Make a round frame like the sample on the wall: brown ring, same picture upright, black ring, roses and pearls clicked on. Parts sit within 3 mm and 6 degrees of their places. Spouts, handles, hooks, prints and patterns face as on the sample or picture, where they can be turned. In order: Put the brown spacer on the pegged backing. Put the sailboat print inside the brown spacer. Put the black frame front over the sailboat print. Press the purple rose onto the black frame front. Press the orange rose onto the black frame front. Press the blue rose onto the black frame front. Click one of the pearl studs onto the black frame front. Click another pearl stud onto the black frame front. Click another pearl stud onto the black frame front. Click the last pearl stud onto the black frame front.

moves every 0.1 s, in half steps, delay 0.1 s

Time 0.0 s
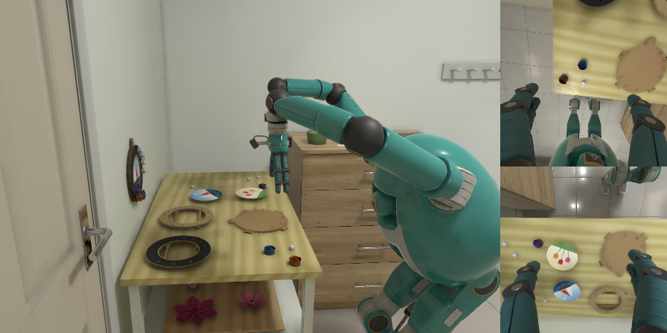C516 R527595638500600499512499401126t500425646i512574647m488574647e593547673 L521595534500600500487500599126t500575645i512426647m488426647e566550475

hold
R500494500 L500494500
R502480500e504482499 L502480500e496500499
R502462500500500502500e507460496 L502462502500500502500e494490499
R502450500e513444493 L502448502e498476502
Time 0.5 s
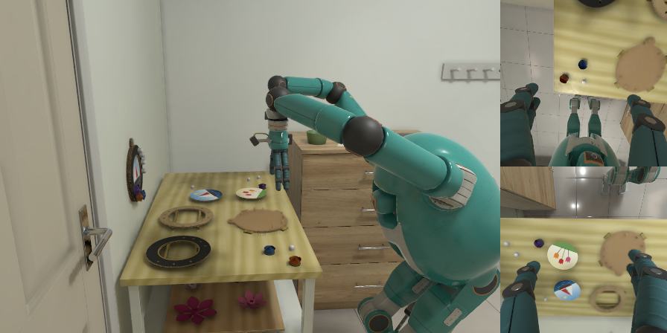C516 R528591638499600499512499401126t500425646i512574647m488574647e593545673 L521592534499600500487499599126t500575645i512426647m488426647e566550475

R502442500500500502500e512440489 L502442500498500502500e502468508
R502444500e512440489 L502444500e506464509
R502452500e514438489 L502450502e510460508
R502456502498500500500e514436487 L500454500e512460508
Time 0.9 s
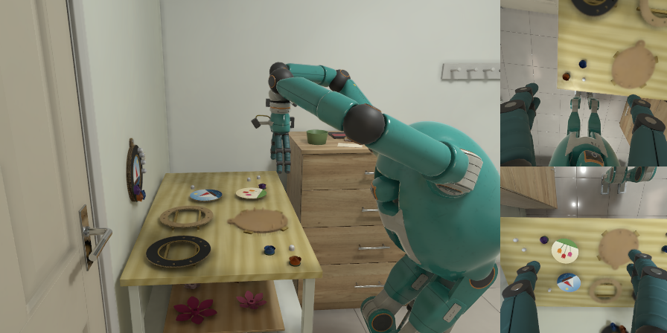C516 R528579638498600500512500401126t500425646i512574647m488574647e595533671 L522579534498600500487500599126t500575645i512426647m488426647e566543476

R500454500e515436485 L500454500500500502500e514458509
R500456500e513438483 L502458500e517460511
R500460500e512438479 L500460500e517460515
R500466498e510442478 L498466500e518464519
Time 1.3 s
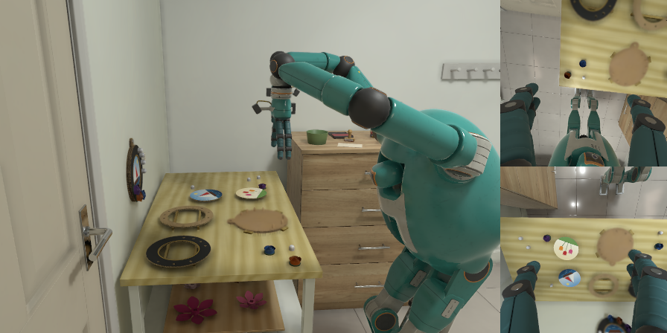C516 R529569638498600499512499401126t500425646i512574647m488574647e598519667 L522569534497600500487500599126t500575645i512426647m488426647e569534478

R496480499502500498500e503450475 L496480499502500498500e519474523
R494498499e495466476 L494500499501500496500e514488520
R494508499500500498500e493488487 L494512499501500496500e504502511
R496512501e491504498
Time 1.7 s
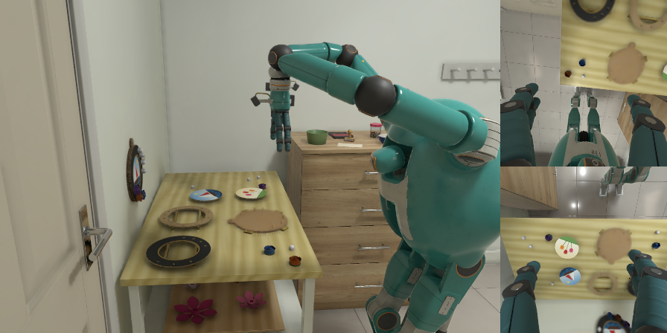C516 R528566638499600500512500401126t500425646i512574647m488574647e599508662 L521566534499600501487499599126t500575645i512426647m488426647e573527483

R498500500500500500500e499506504
hold
hold
B502500504
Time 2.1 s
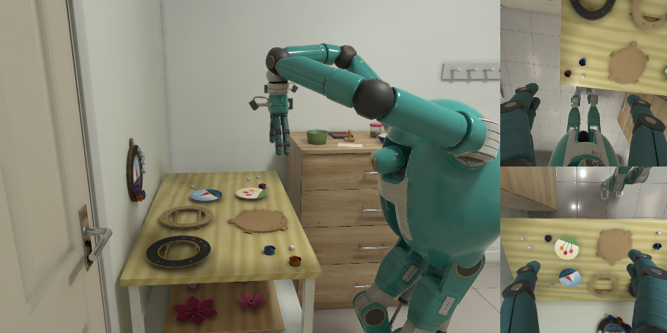C516 R527567638500600500512500401126t500425646i512574647m488574647e598509662 L521567534500600501487499599126t500575645i512426647m488426647e572529483

B510501517
B520502534
B530503549
B536504560
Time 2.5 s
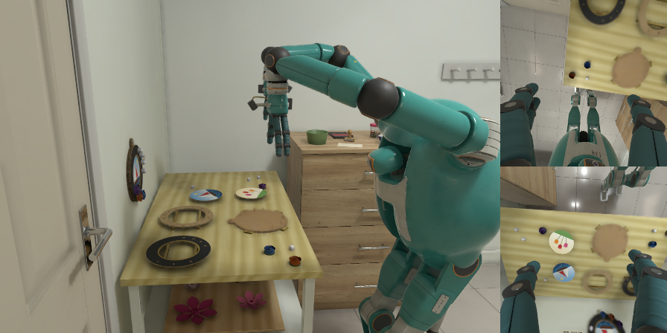C516 R518566628499600499518500402126t500425646i512574647m488574647e589509658 L518566524499600501480499598126t500575645i512426647m488426647e572529478

B539505565
B538505564
B534504558
B527503546
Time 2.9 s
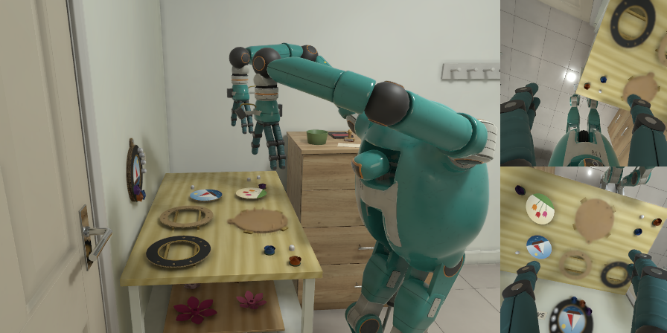C516 R490567597500600500537500407126t500425646i512574647m488574647e556509641 L510567495500600501462499593126t500575645i512426647m488426647e573529461

B517501530
B507500513
hold
hold
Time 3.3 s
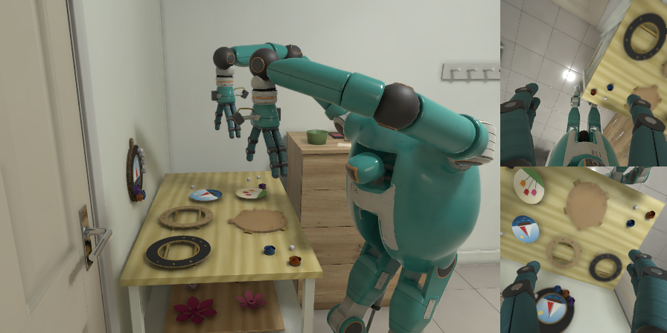C516 R481567583500600500544500410126t500425646i512574647m488574647e540509629 L509567483500600501455499589126t500575645i512426647m488426647e575529452

hold
hold
hold
hold
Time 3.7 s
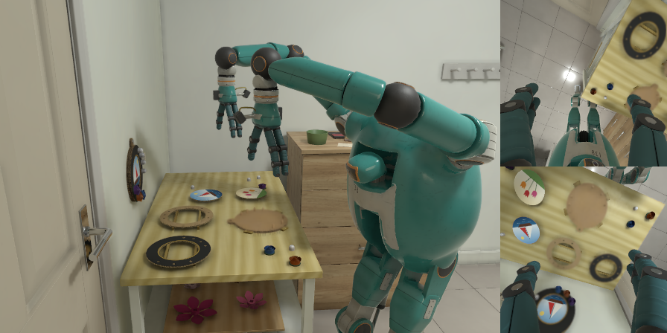C516 R481567584500600500544500410126t500425646i512574647m488574647e541509630 L509567484500600501455499589126t500575645i512426647m488426647e575529453

hold
hold
hold
E498500
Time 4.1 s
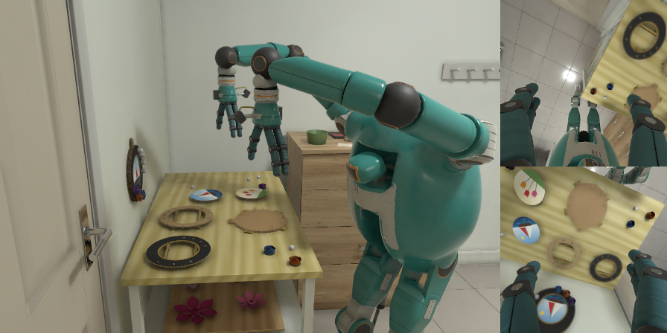C516 R482566584500600500544500410126t500425646i512574647m488574647e541509630 L509567484499600501455499589126t500575645i512426647m488426647e575529452

E481501
E452502
E421502
E401503
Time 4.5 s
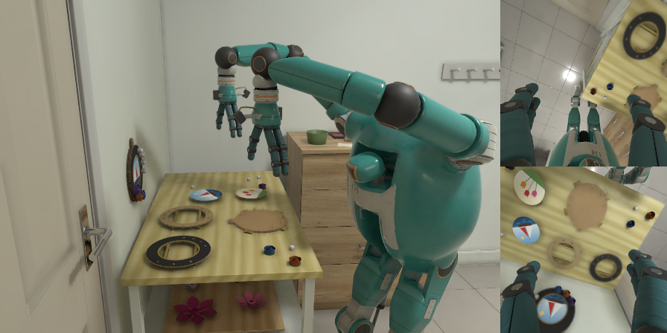C516 R481566584500600500544500410126t500425646i512574647m488574647e541509630 L509567484499600501455499589126t500575645i512426647m488426647e575529452

E401503
E421503
hold
hold
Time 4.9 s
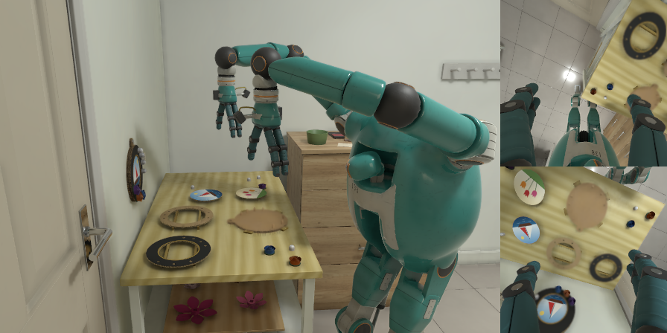C516 R481566584500600500544500410126t500425646i512574647m488574647e541509630 L509567484499600501455499589126t500575645i512426647m488426647e575529452

hold
hold
hold
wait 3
Re491514510
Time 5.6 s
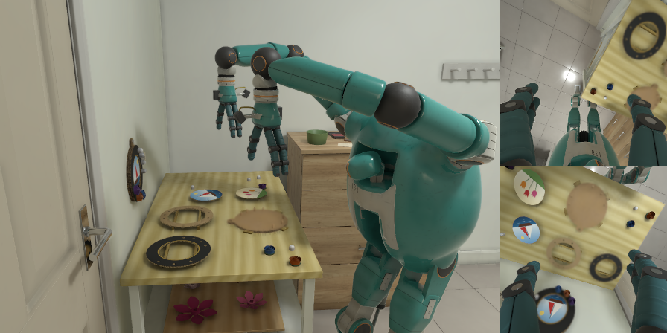C516 R481566584500600500544500410126t500425646i512574647m488574647e541509630 L509567484499600501455499589126t500575645i512426647m488426647e575529452

Re485528520
Re481530517
R500502500e485528515
Re484528514
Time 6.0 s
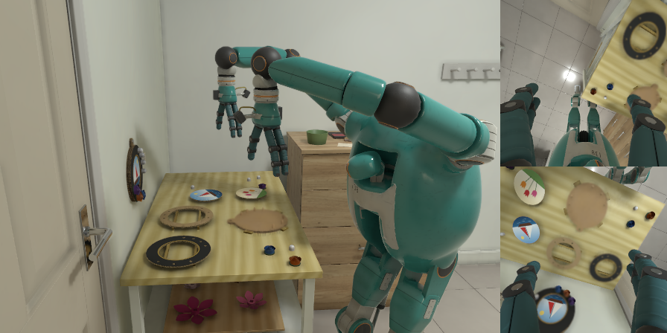C516 R482567584500600500544500410126t500425646i512574647m488574647e538513633 L509567484499600501455499589126t500575645i512426647m488426647e575529452

Re485526511
Re486524508
R499500498e486524508
Re486524508
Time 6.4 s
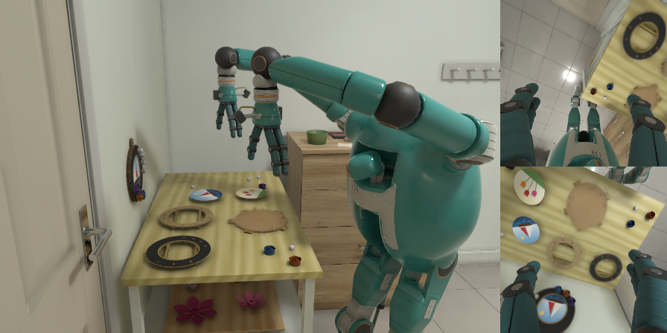C516 R482566584500600500543500410126t500425646i512574647m488574647e535518635 L509567484499600501455499589126t500575645i512426647m488426647e575529452

Re488522507
Re486526504 Le497504499
R500500500500498500500e488526503
Re491522504
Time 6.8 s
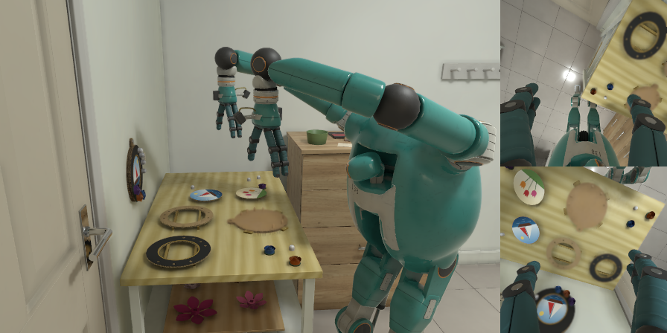C516 R481567584500600500543500410126t500425646i512574647m488574647e532524636 L509567484500600501455499589126t500575645i512426647m488426647e574529452

Re488520499
hold
hold
hold
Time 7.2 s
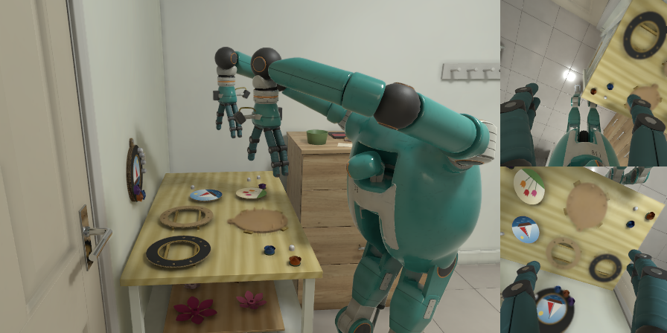C516 R481566584500600500544500410126t500425646i512574647m488574647e530528637 L509567484499600501455499589126t500575645i512426647m488426647e575529452

hold
hold
R499500503500502500500
R498498505501502502500
R498498510503504503500
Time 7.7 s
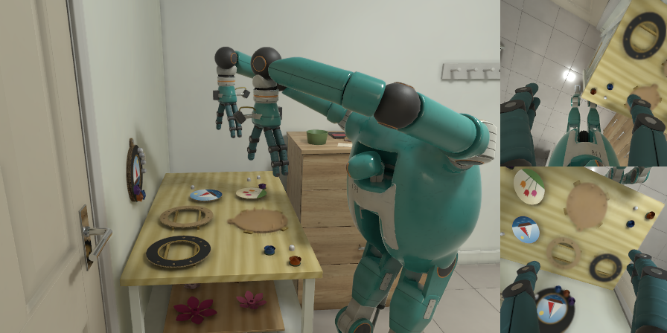C516 R481566584500600500543500410126t500425646i512574647m488574647e530528637 L509567484499600501455499589126t500575645i512426647m488426647e575529453

R498496514504506505500
R497496519504508505500e510488509
R497496523505508507500e514484511
R496494526505510507500e515486513
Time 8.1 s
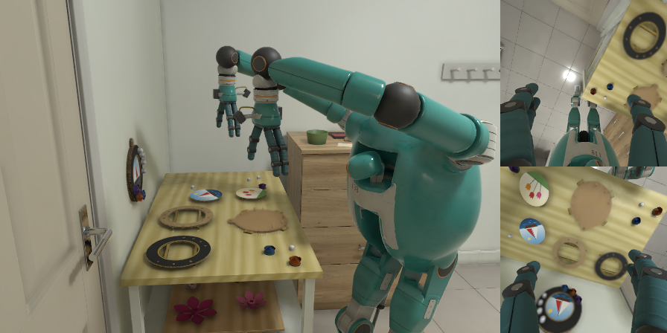C516 R481566588496600503539504408126t500425646i512574647m488574647e531527638 L509567484499600501455499589126t500575645i512426647m488426647e575529452

R495496528506510508500e513490514
R496496535506512508500e514488518
R497496538506514508500e518488521
R496498541506516508500e520490520 Le500498500
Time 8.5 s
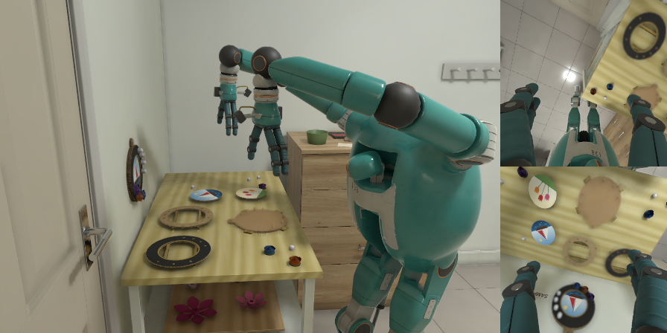C516 R480565595491599508531510405126t500425646i512574647m488574647e535524641 L509567484499600501455499589126t500575645i512426647m488426647e575529452

R495502544506518508500e520494522
R497506547505518507500e520496522
R498502549503518507500e527494527
R500510550503518507500e523500527
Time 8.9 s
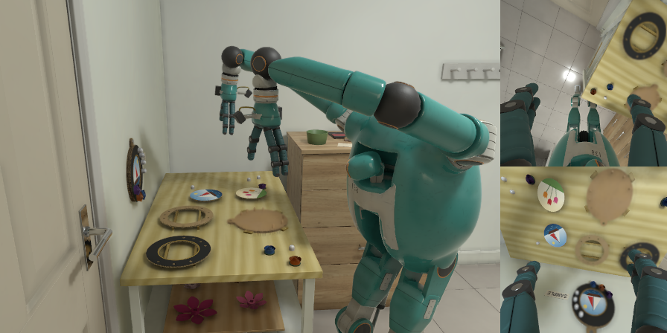C516 R479565604487598513517515403126t500425646i512574647m488574647e539523646 L509566484499600501455499589126t500575645i512426647m488426647e575529452

R500516550501518508500e522506530
R500520550501518506500e522508530
R503526547500520504500e521510528
R504532544499518503500e518516527
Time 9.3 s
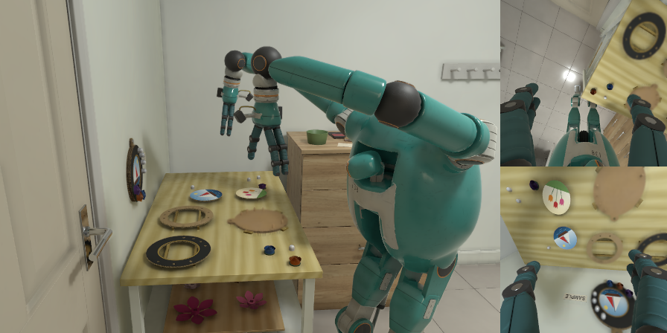C516 R479569615484597516503516401126t500425646i512574647m488574647e544523652 L509566484499600501455499589126t500575645i512426647m488426647e575528453

R506536539496516502500e515522528
R507542532496516500500e513526525
R507548525496516500500e507526521
R507554516495514498500e504530520
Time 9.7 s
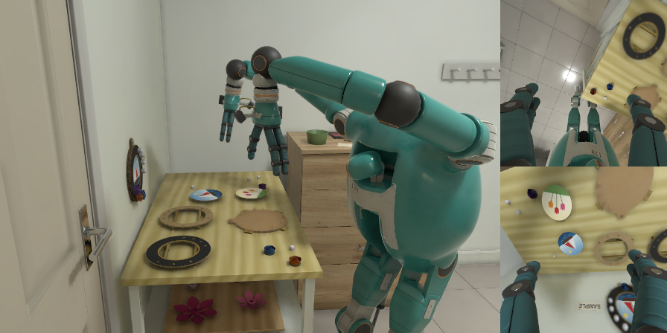C516 R480578623485598515490514401126t500425646i512574647m488574647e548528659 L509567484499600501455499589126t500575645i512426647m488426647e575528453

R507554510492512497500e502532519
R506556504491508495500e496536517
R503556497491506495500e490544517
R499550487491502495500e483550512
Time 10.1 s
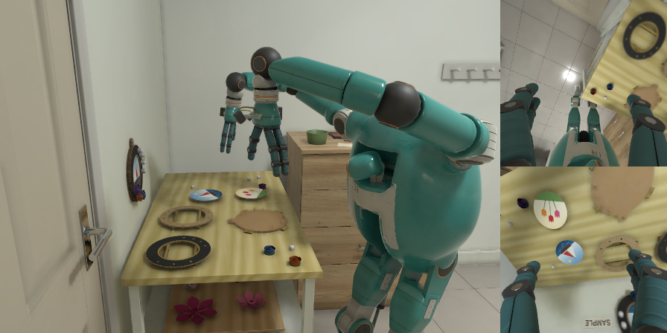C516 R482590624489599511483509402126t500425646i512574647m488574647e548534663 L509567484500600501455499589126t500575645i512426647m488426647e575528453

R494548476489500494500e476554506
R493548470488496492500e473550499
R494544461490494493500e471546493
R492540453492492492500e466540487
